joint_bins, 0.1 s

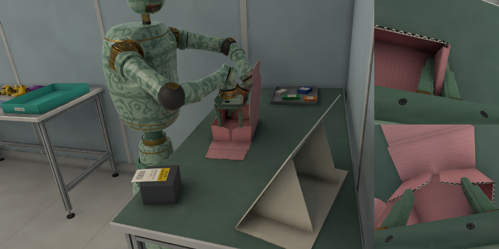R joints 71 34 -79 105 106 -113 15, 440 -132 85, 1 -1 -100, -100 -2 -1, 75. L joints 82 25 -104 86 134 -100 90, 383 119 34, -47 0 -88, -1 100 0, 9. Torso joints 344. Base. Camera 727 -1304 595, -35 86 -38, 94 33 -12

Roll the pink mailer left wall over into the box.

128 128 128 128 128 128 128 175 127 127 128 126 127 128 127 16 128 128 128 128
